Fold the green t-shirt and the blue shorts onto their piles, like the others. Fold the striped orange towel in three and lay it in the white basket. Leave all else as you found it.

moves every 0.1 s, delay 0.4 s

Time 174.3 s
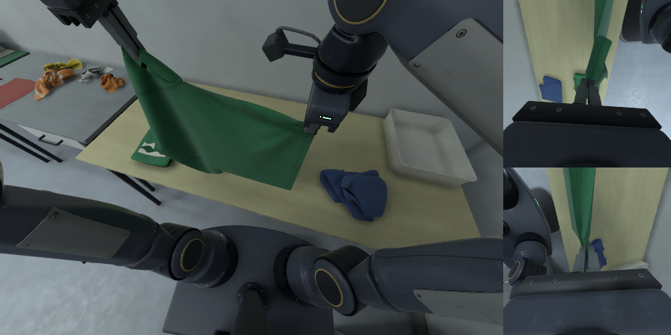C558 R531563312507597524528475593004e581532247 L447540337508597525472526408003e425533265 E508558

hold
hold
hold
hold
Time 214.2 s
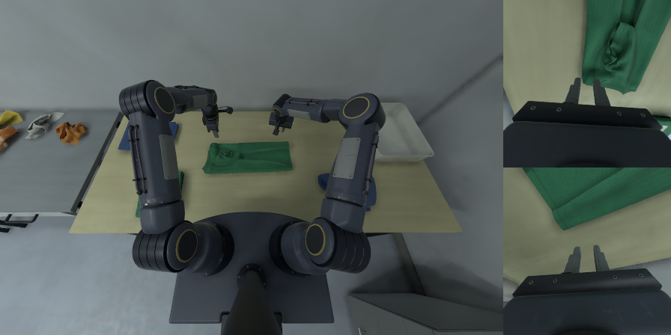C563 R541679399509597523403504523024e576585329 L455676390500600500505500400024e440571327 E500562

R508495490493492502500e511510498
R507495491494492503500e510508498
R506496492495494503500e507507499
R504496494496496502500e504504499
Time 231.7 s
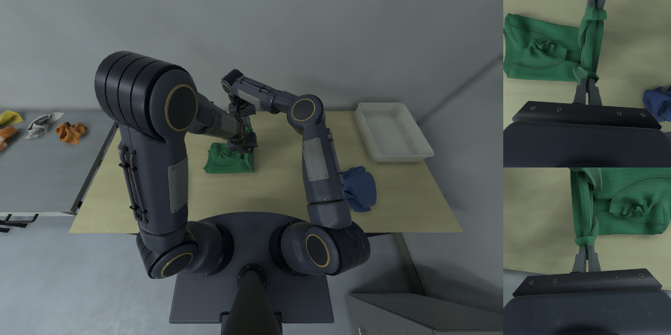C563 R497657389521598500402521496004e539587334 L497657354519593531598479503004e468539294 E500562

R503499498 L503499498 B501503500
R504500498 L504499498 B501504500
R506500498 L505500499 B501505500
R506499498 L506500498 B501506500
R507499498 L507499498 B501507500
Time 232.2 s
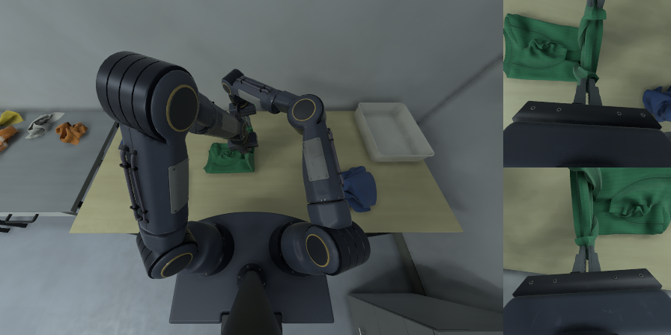C563 R497657389521598500402521496004e540587334 L498657354519593531598479503004e469539293 E500562

R507500498 L507499498 B501507500
R509499498e510501501 L509499497 B501509500
R510498497 L510500497 B501510500
R510499497 L510500498 B501511500
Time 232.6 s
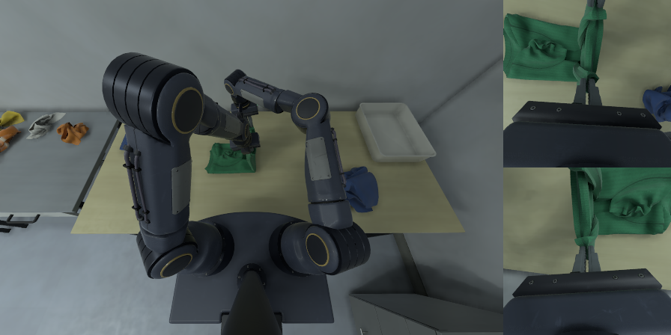C563 R500657388521598500402521496004e543586334 L500657354519593531598479503004e471539293 E500562

R511499497 L511499497 B502511500
R513500497 L512499497500500499500 B502512500
R513499497 L513499497 B502513500
R514499497 L514499497 B502514500
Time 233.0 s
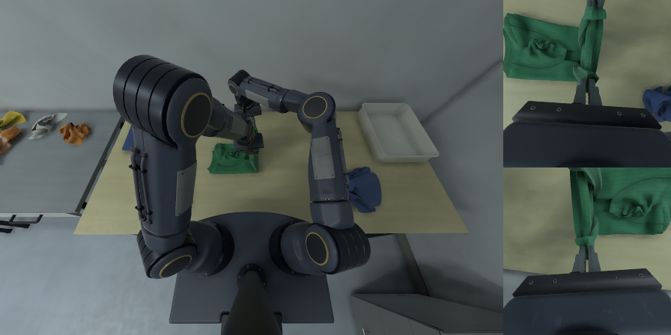C563 R504657387521598500402521496004e547585334 L504657353519593531598479503004e474540292 E500562

R513499497 L514499497 B502514500
R515500497 L515499497 B502515500
R516499496 L515499496 B503515500
R516499496 L515499496 B503516500
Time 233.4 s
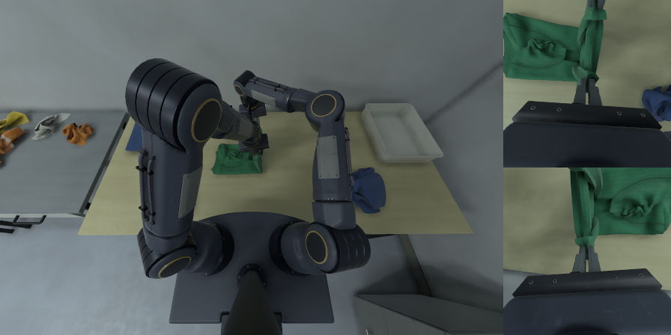C563 R509657387521598500402521496004e552583333 L510657352520593531597478503004e478540291 E500562

R516499497 L516500497 B503517500
R516499497 L516500497 B502517500
R516498496 L516499496 B502517500
R518499496 L518499496 B502517500
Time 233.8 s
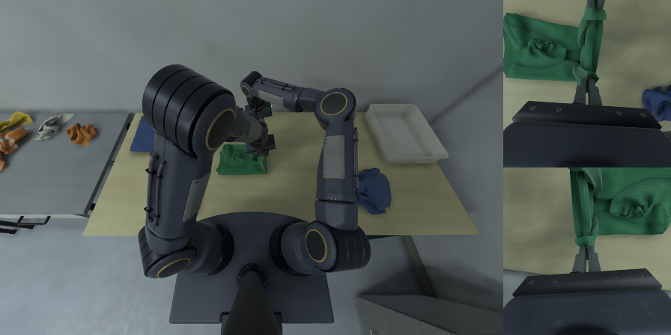C563 R516657386521598500402521496004e558581332 L516657351520593531597478503004e482541289 E500562

R517499496e516500497 L517499496 B503517500
R517500497 L517499497 B503518500
R517500497 L517499497 B503518500
R516499496 L516499496 B503517500
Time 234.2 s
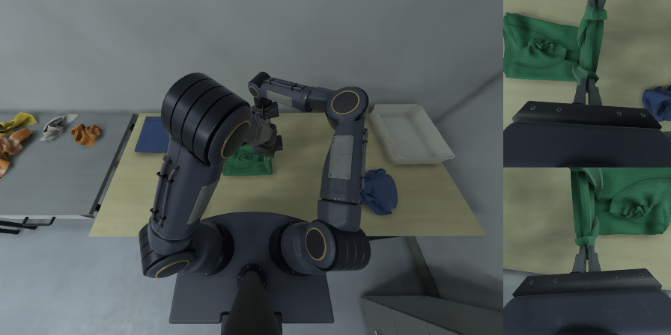C563 R523657385521598500402521496004e564579331 L523657350520593531598478503004e488543287 E500562

R518498496 L518499496 B503518500
R517499496 L517499496 B502518500
R516499496 L516499496 B502517500
R516499496 L516499496 B503517500
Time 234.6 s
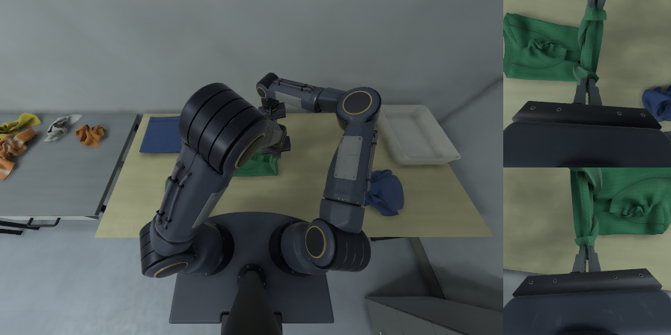C563 R530657384521598500402521496004e570578329 L531657349520593531598478503004e493545284 E500562

R516499497 L517499497 B503517500
R516499497 L516500497 B503517500
R515499496 L515499496 B502516500
R515499496 L514499496 B502515500
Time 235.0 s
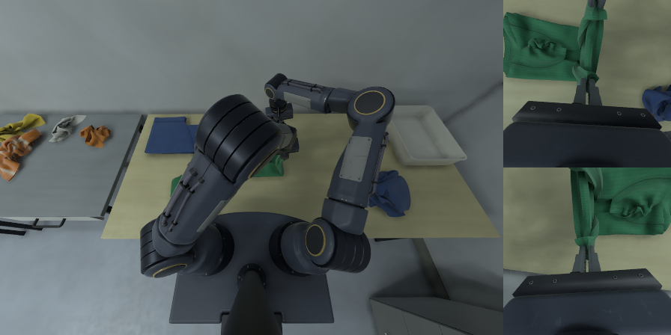C563 R537657382521598500402521496004e575576327 L538657348520593531598478503004e497547282 E500562

R514499497 L514499497 B502515500
R514499497 L514499497 B502515500
R512500497 L513500497 B502514500
R512499497 L512499497 B502513500
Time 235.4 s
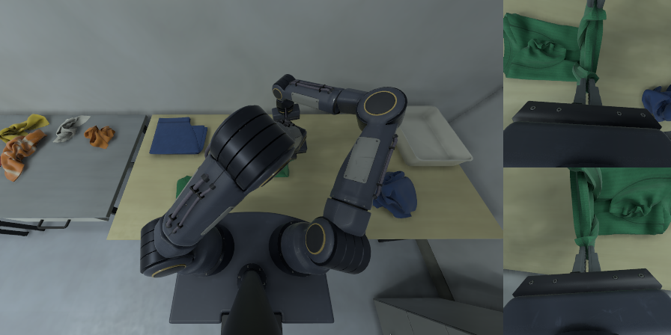C563 R544657381521598500402521496004e580575324 L545657347520593531598478503004e501549280 E500562

R513499497 L512499497 B502512500
R511499497 L510499498 B502512500
R509499497e508502497 L509499497 B502511500
R508499498 L508499498 B502510500
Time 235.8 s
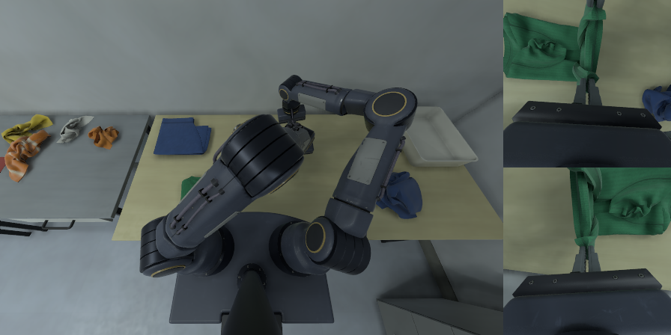C563 R550657380521598500402521496004e583574322 L550657346520593531598478503004e505552278 E500562

R507499498 L508499498 B501508500
R508499498 L508499498 B501508500
R506498498 L506499498 B501507500
R505498498 L504499498 B501506500
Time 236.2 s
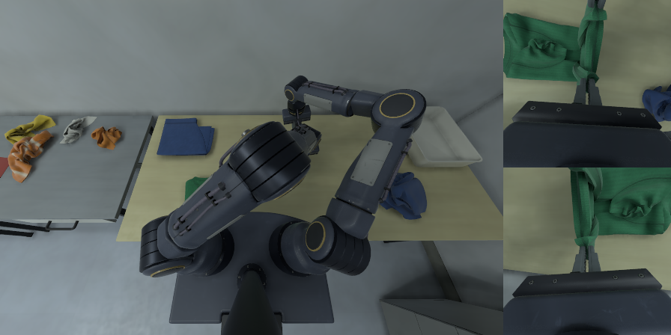C563 R554657380521598500402521496004e587574320 L555657345520593531597478503004e507553277 E500562

R503499499 L503499498 B501505500
R503499498 L504499498 B501504500
R502499498 B500503500
L501499499
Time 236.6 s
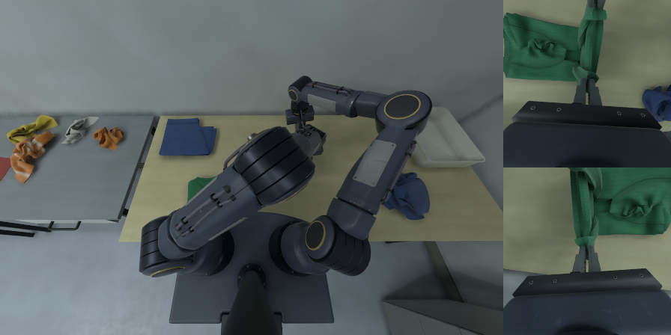C563 R557657379521598500402521496004e588573319 L558657345520593531598478503004e508555277 E500562

R500499499
hold
hold
hold
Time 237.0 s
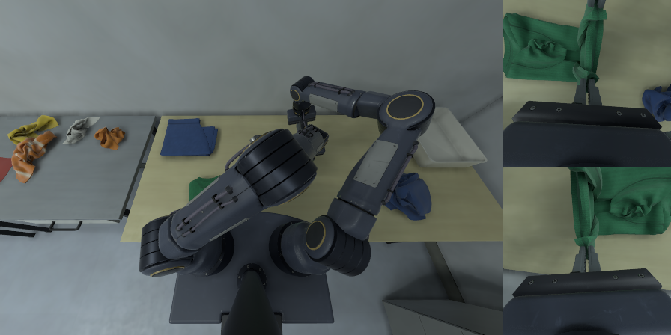C563 R559657379521598500402521496004e589573319 L559657345520593531597478503004e509555276 E500562

R492500499500500498500 L492500499500500498500
R484501499500500496500 L485501498500500496500
R475503499500500494500 L475503498500500494500
R470505498500500493500 L470505498500500493500
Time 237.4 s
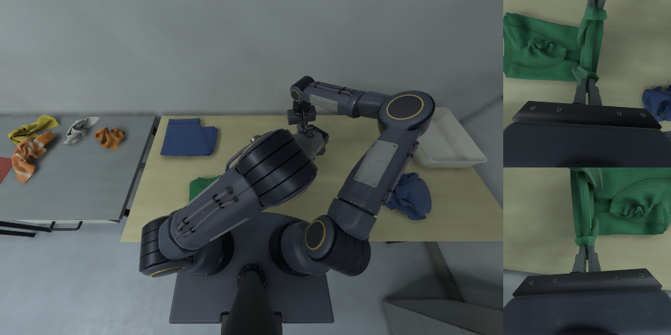C563 R559657379521598500402521496004e589573319 L559657345520593531598478503004e509555276 E500562

R467508498500500492500 L468508499500500493500
R467510498501500492500 L468510498500500493500
R467511498501500492500 L467512498500500492500
R469512498500500492500 L469512498500500491500
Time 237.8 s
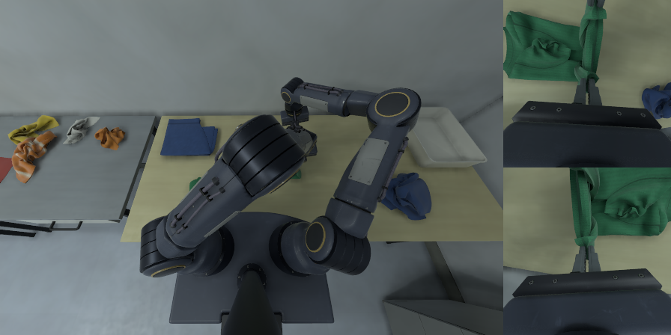C563 R550659379528596500404528496004e580574323 L550659344527591531596471503004e501550281 E500562

R470515498500500492500e466519515 L470514498500500491500
R471517498500500492500 L471516498500500492500
R472518498500500492500 L472519498500500492500
R474519498501500491500 L474520498500500492500
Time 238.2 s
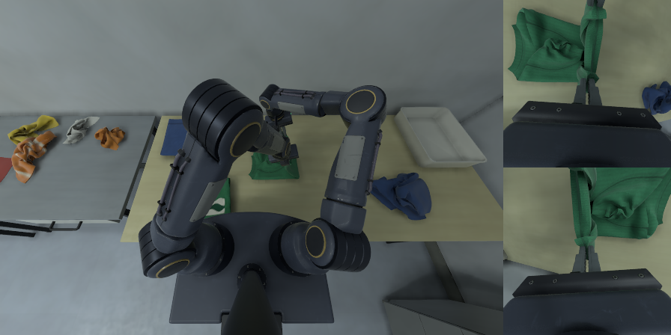C563 R537664379539592500408539497004e566578330 L537664344537588531592461503004e485547296 E500562

R476522498501500491500 L475521498499500491500
R476523498500499491500 L476523498500500490500
R478524498500499491500 L478525498500500490500
R479526498501500491500 L479526498500500490500
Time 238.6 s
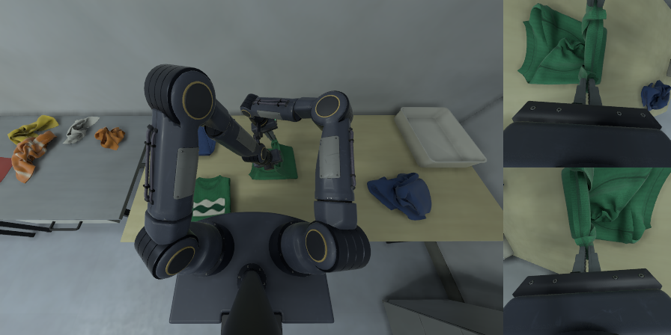C563 R525672378550587500413549497004e552587334 L526672344546583531587450503004e465553314 E500562

R481527498501500491500 L481527498500500490500
R483527498500500491500 L483527498500500490500
R488522499500500492500 L488522499500500492500
R493517499500500494500 L493517499500500494500
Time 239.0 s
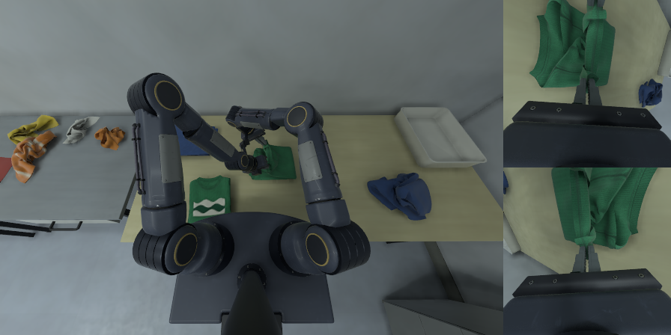C563 R516682378560580500420560497004e535598335 L517682343557576531579439503004e442571327 E500562

R498509499 L497510499
R500503499501499499500
hold
R501499499500500500500
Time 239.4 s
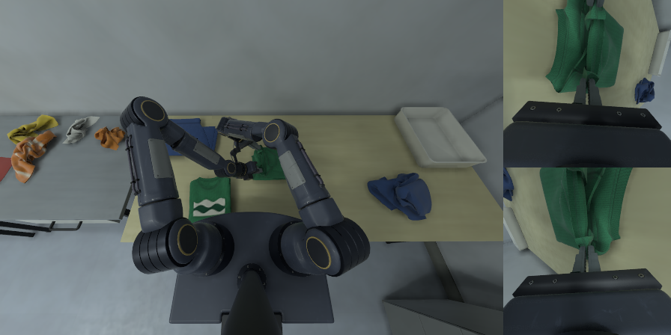C563 R511692377569572500428569497004e522611333 L512692343566569531572430503004e425590331 E500562

R501499499
hold
hold
R498500499 L498500499
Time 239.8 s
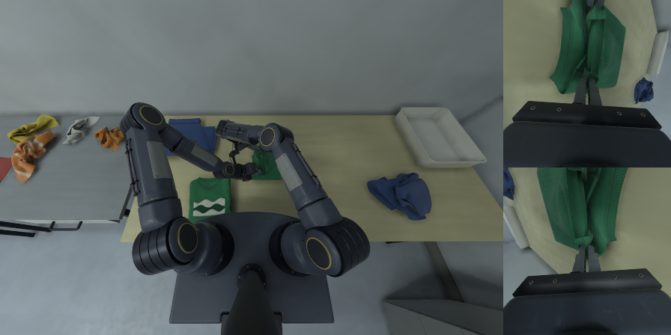C563 R510693378570572501428570496004e521612332 L511693343566568531571430503004e424592332 E500562

R496501499 L496501499500500499500
R493502499500500499500 L493502498
R492502498500500498500 L491502498500500498500
R491502498 L490503498
R490503499501500499500 L491503499500500498500
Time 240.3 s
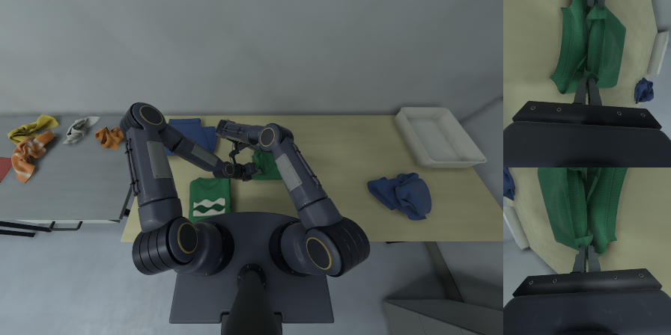C563 R510693378570572500428570496004e520613332 L510693343566568531571430503004e422592331 E500562

R492502499500500499500 L493502499
R495501499500500499500 L495501499
R498500499 L498500499
L500500499
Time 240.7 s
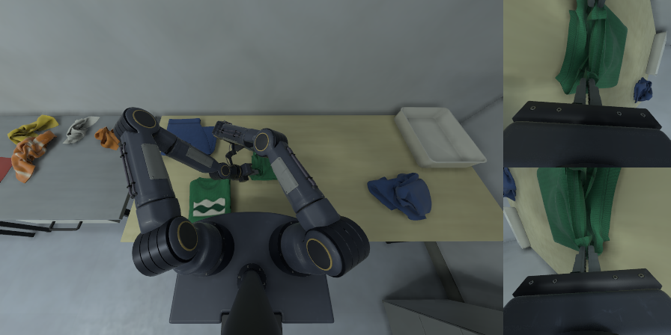C563 R506694377571570500430571497004e515618329 L507694343568567531570428503004e416596329 E500562

hold
hold
hold
hold
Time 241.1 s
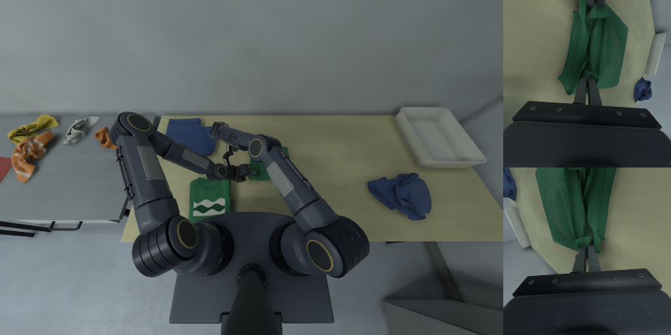C563 R504695377572569500431572497004e512620328 L505695343568566531569428503004e413597328 E500562

R502499498
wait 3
R500499499500500500518 L500499499500500500518
L500498499
R499498499 L499498499
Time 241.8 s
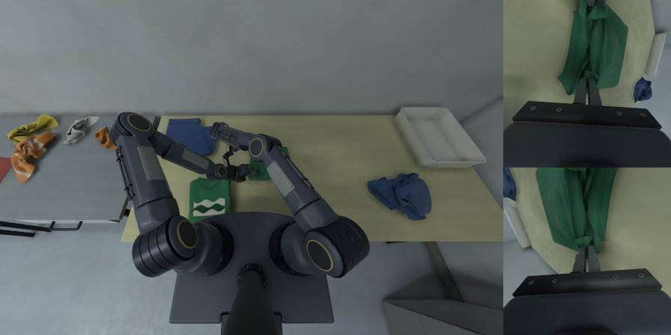C563 R504695377572570500431572497004e513620328 L505695343568566531569428503004e413597328 E500562

R499498499 L498498499
R497498499 L497498499
R496498499 L496498499
R494497498 L493497500
R491496498 L489496500
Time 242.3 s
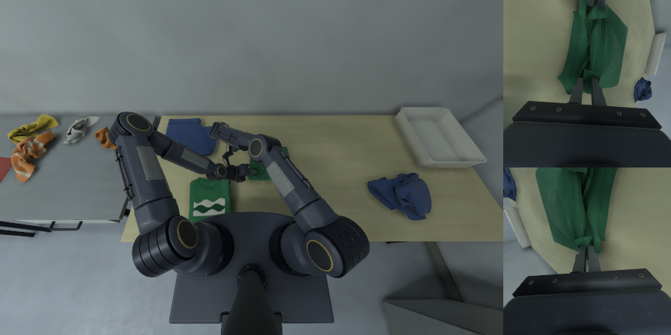C563 R504695377572569500431572497010e512620328 L504695343568566531569428504022e412597328 E500562

R488493499500500505500 L485493499
R486490499500500510500 L481489498
R487482500500500514500 L479481497
R489476498500500516500e529463516 L478474494
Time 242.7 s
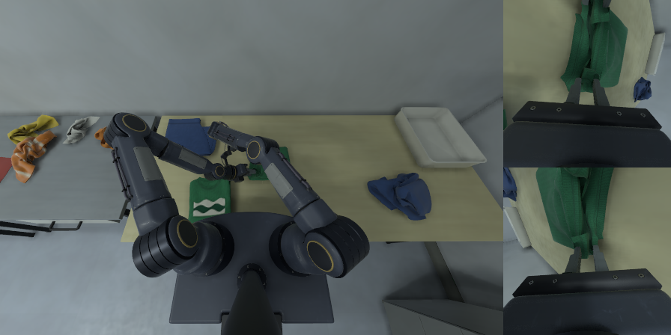C563 R501694377572569500431572497022e509622326 L501694343568566531569428504022e409596326 E500562

R495467499500500517500e538457516 L480468491
R500464499500500516500e540460513 L483467489
R503475498500500510500 L491478492
hold
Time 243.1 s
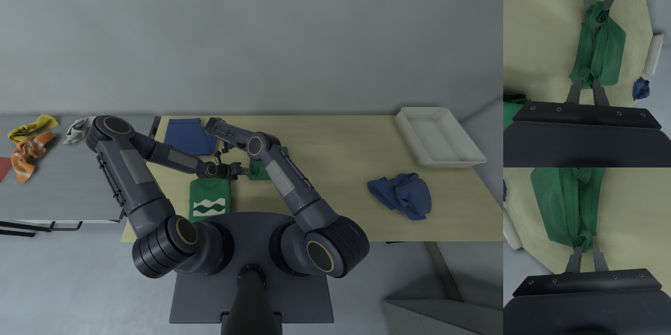C563 R495689377561579500421561496022e516610330 L493688342568566531569428504022e400590318 E500562

L501500499
hold
R501499499 L501499499
R502499499500501501503 L501499499501500500503
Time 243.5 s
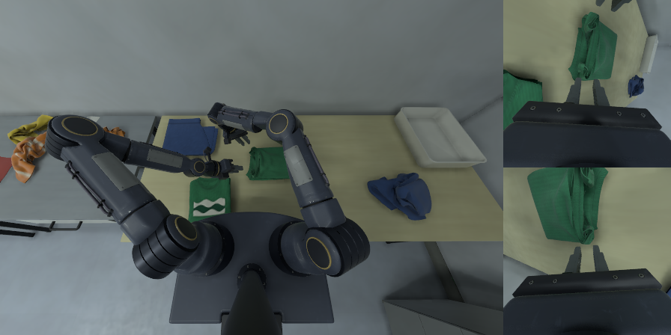C563 R495678377546589501411546496022e527598334 L487677339568566531569428504022e394582310 E500562

R507497500501503502500 L501498502502502501500
R514495501502506503509 L501497504503505502509
R523493500503509505500 L502496507505509504500
R529492500504512507507 L502496509507511505507
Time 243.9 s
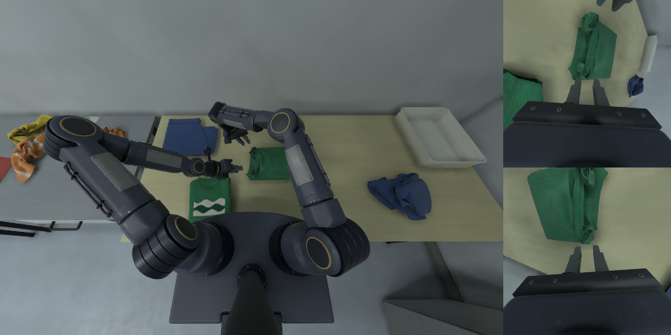C563 R495678377546589500411546496022e528598334 L487677339568566531569428503022e394582310 E500562

R531492499505514508500 L504496511507513505500
R531493499505515508506 L505496511507513505506
R529494498505515508500 L506497511508513506500
R527495497505514508507 L507498510508513506507
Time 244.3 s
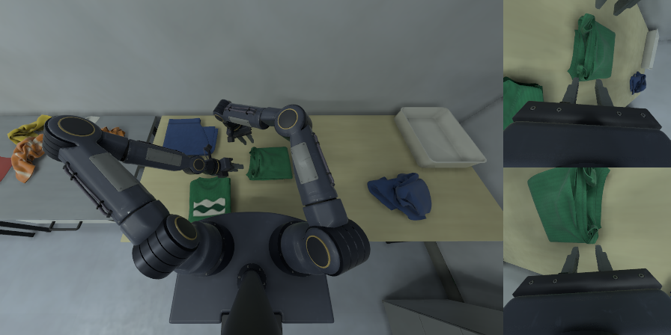C563 R501676378541591499409541507037e539593335 L487677341568567528571430493037e395581310 E500562

R526496496505515508500e538491495 L508498509508514506500
R523497495504515508506 L509499509508513506506
R520498495504515507500 L510499509508513505500
R518500494503515506505 L509500508508513505506
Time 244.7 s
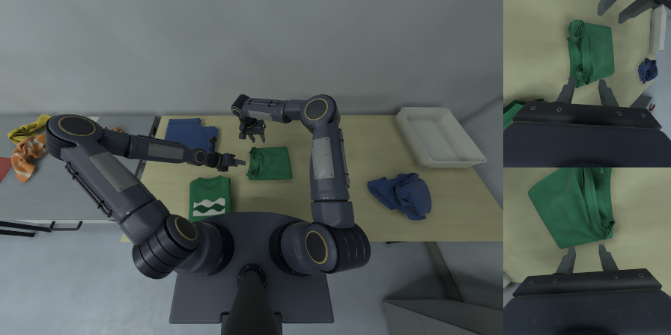C563 R513674377530596498409529529050e556586334 L489675346568570523573438472051e396581311 E500562

R516501492503515505500 L510500507508514505500e503513508
R514502491502516504505 L513501507508515504506e505515510
R514503490501517504500 L515502508508515504500e508514512
R514504489501517504505 L518502508508514504506e512512514
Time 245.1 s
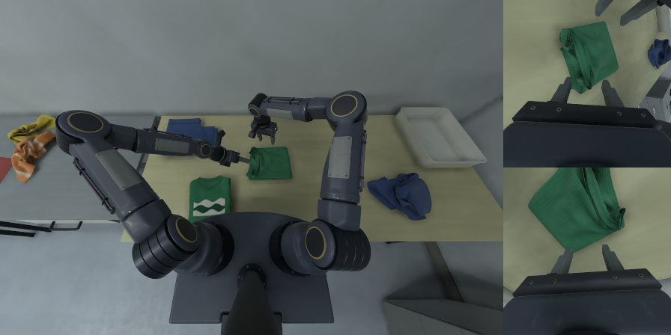C563 R522673376519598500415517550062e568582331 L492675350566573518570448451063e399583315 E500562

R514505488502516503500 L519502508508514504500e514512514
R513506487502516503505 L519503508509515504506
R512507487501516504500 L519503507509515504500
R511507488501517504506 L519503507508514504506
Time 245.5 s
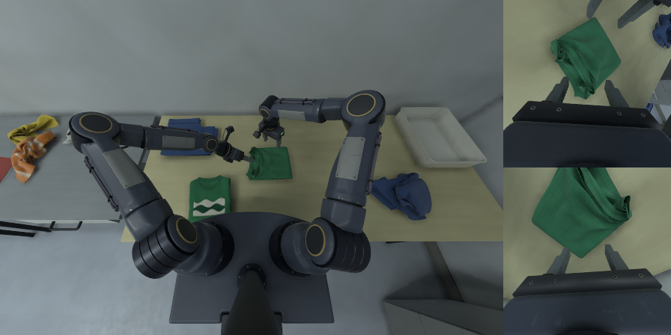C563 R528674372512599498428510569072e576580328 L498676354565575512560459432075e402588319 E500562

R509507489501517504500 L517504506508514504500
R507507490501516504505 L514505505508514504506
R505508491501516503500 L511504504509514503500
R504510493502517503500 L509505503509515503500
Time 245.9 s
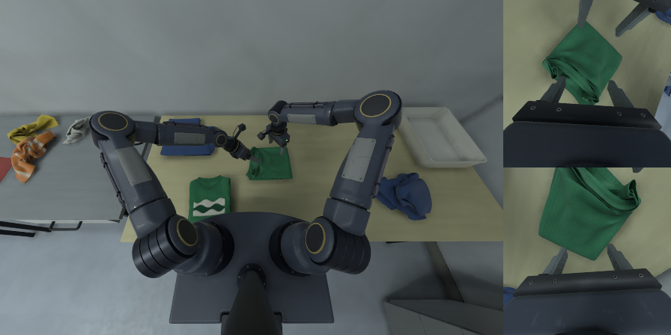C563 R534677367507600499447505584083e582578325 L506677358563578508546472416087e409593325 E500562

R502518494501516502500 L509511501508514503500
R503527493500515501500e500515507 L509518501507513502500
R502532494500513500500e497519510 L507523500506512502500
R501532495500511500500e496519510 L505523500505510501500
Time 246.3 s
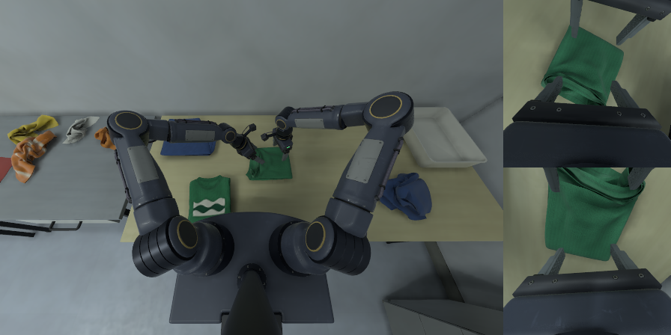C563 R536680364502600499468501595088e585577323 L511679360560580505528484405093e413597329 E500562

R500526498501509500500e495516508 L503519499504508501500
R500519499501506500500 L501514499503505501500
R500509499500503500500 L500506499
L500501499501501500500
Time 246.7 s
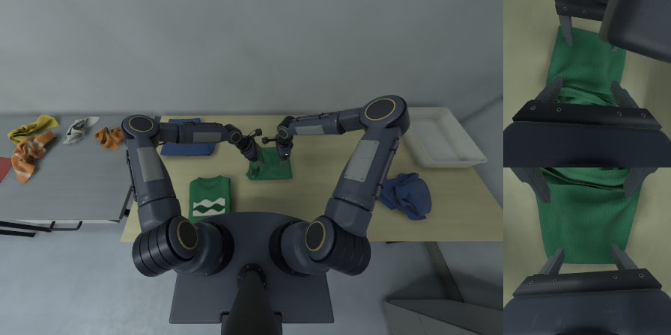C563 R537692361500600500489500599088e584584326 L515688360558582501510494401093e417605331 E500562

hold
hold
hold
hold
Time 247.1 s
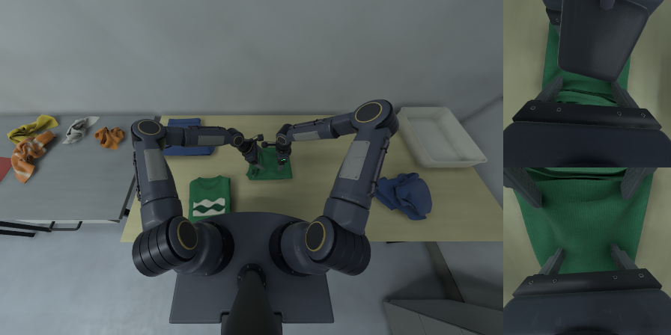C563 R537699361500600500497500600088e583586327 L516692360557582500503498400093e418608332 E500562

hold
R499499499
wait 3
R500501499 L501501499
R500502499 L503503499
R500502499 L502506499
R500502500 L498506499
L492504499
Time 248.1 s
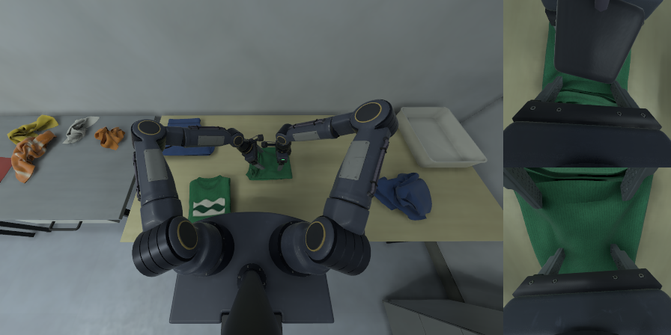C563 R537699361500600500497500600088e583587327 L516692361557582500503498400093e418608332 E500562

L488502499
L487500498
R500500499 L486500498
L486500499
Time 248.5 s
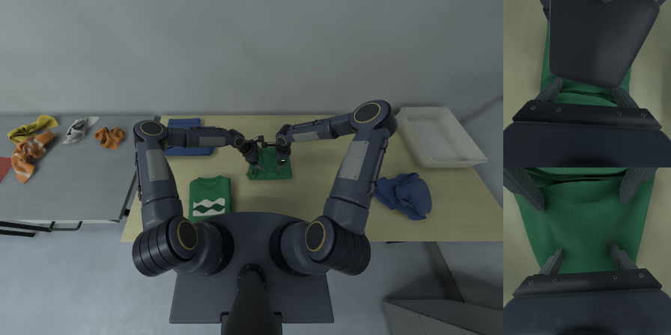C563 R537700361500600500497500600088e583587328 L515695361557582500503498400093e418610332 E500562

L486501499e487506494
L487501499
L487501499
L487501499
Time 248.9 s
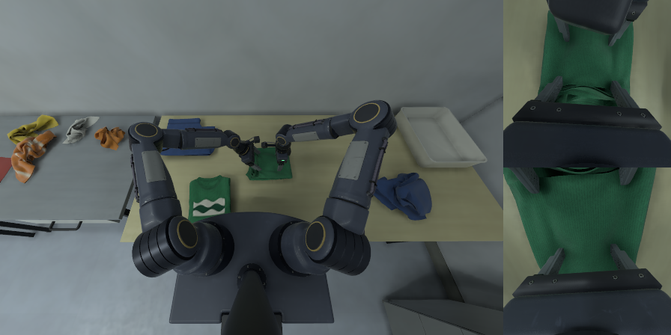C563 R537700361500600500497500600088e583587328 L510695360557582500503498400093e414610330 E500562

L486502498
L487502498
L487503499
L488504499
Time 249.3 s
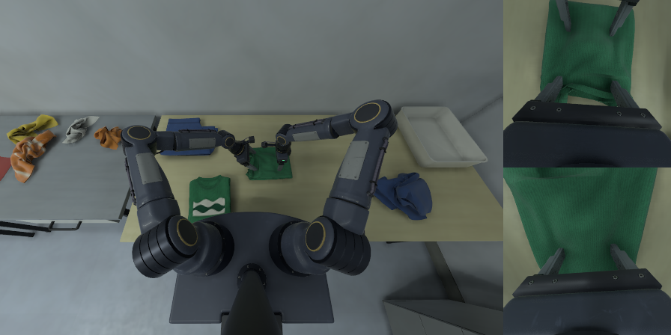C563 R537699361500600500497500600088e583587328 L504695360557582500503498400093e409611327 E500562

L488504499
L490503498
L492503498
hold
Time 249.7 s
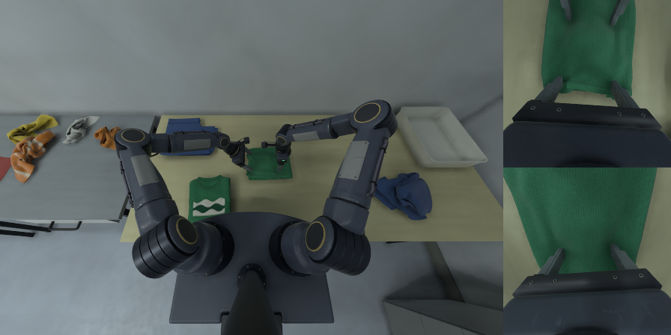C563 R537700361500600500497500600088e583587328 L499697360557582500503498400093e405612325 E500562

hold
hold
R500492499500503501497 L500494500500500500497
R501483499500507503500 L500488501500500500490
